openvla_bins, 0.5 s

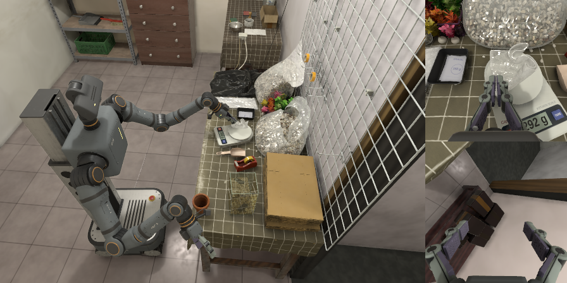R -23 439 1031, 48 85 20, 47 -6 -88, 106. L 133 -115 1535, 71 51 49, -8 74 -66, 2. Camera 1132, 0 -67 -75

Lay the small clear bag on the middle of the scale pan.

128 128 128 128 128 128 255 129 125 125 128 128 128 62
